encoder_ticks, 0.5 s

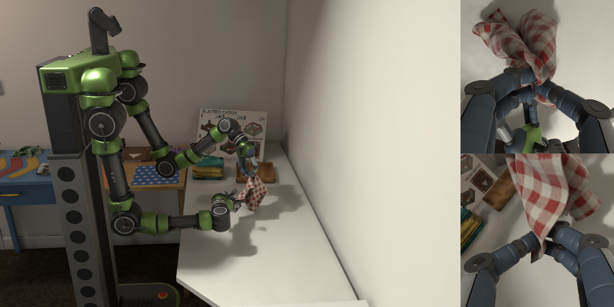R joints -2 -2 94 92 -89 41, 520 9 98, 50 78 -37, 61 -62 -50, 0, tips 0 -4 141, 12 5 144, -12 5 144. L joints -10 16 115 30 -82 153, 590 49 199, 20 -20 -96, 66 -70 28, 0, tips 0 5 142, 12 -6 144, -12 -7 144. Torso joints 583. Base. Camera 427 -1431 914, 5 92 -38, 100 -5 0
2029,2028,3121,3094,1037,2510,0,0,-4,141,12,5,144,-12,5,144,1929,2235,3356,2386,1117,3792,0,0,5,142,12,-6,144,-12,-7,144,583,0,0,2048

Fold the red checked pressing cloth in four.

2108,2024,3122,3110,998,2710,0,0,14,130,12,-9,136,-12,-9,137,1875,2230,3287,2359,1185,3783,0,0,-14,130,12,10,136,-12,9,136,583,0,0,2048
